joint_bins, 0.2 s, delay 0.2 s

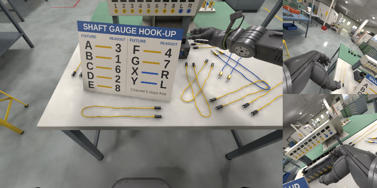R joints 107 61 -115 99 67 -11 120, 638 -203 229, 34 89 -30, 89 -41 -19, 59, tips 13 4 105, 18 76 105, 3 75 105, -10 76 102, -24 77 91. L joints 17 95 10 56 129 -78 32, 441 605 375, 40 -80 -44, -82 -53 21, 59, tips 13 -4 105, 18 -76 105, 3 -75 105, -10 -76 102, -24 -77 91. Torso joints 696. Base. Head 0 53. Camera 127 1 508, 61 0 -80, 0 -100 0

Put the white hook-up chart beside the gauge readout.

132 131 107 133 133 155 140 188 128 128 128 128 128 128 128 128 128 128 128 128 128 128 128 172 105 94 115 119 123 130 188 128 128 128 128 128 128 128 128 128 128 128 128 128 128 128 128 128 128 128 128 128
